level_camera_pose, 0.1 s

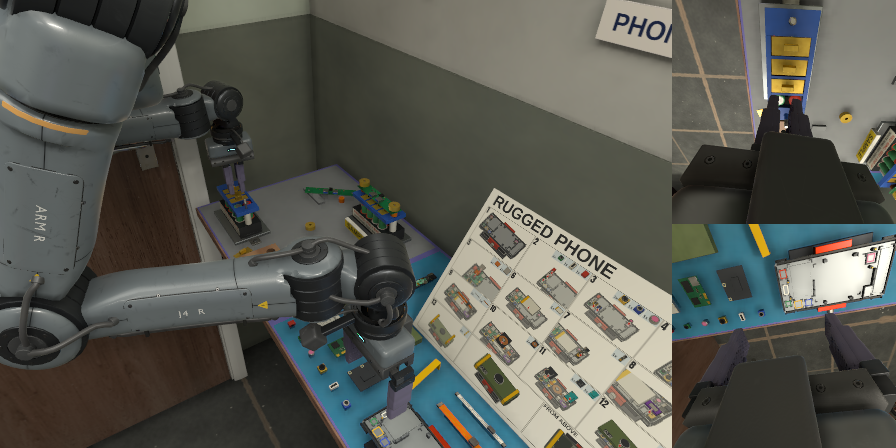R 46 571 389, 0 100 0, 51 0 -86, 94. L -242 571 907, 0 100 0, 92 0 38, 14. Base. Camera 1497, -1 60 80, 100 2 0
R512643347500600500551500414094 L440643477500600500592500538014 B500500500

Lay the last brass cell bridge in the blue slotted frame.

L440641474500600500597500523014
